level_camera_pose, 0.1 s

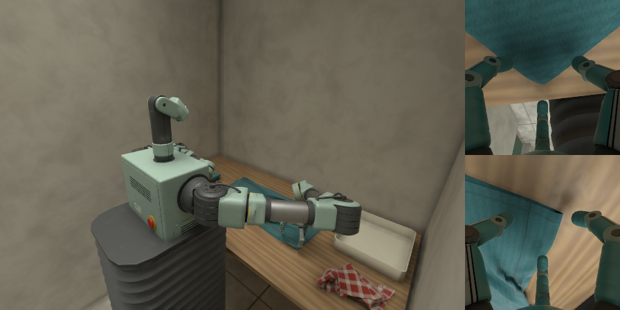R 295 687 779, 0 100 0, -85 0 -53, 85, tips 0 -50 147, 44 25 147, -43 25 147. L -122 686 981, 0 100 0, 91 0 -40, 85, tips 0 51 147, 44 -25 147, -43 -25 147. Base. Camera 1531, 1 36 93, 100 -2 0
R574672445500600500415500447085t500500500i500500500m500500500 L470671495500600500591500460085t500500500i500500500m500500500 B500500500

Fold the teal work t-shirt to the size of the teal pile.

R574676445500600500415500447085 L470676495500600500591500460085
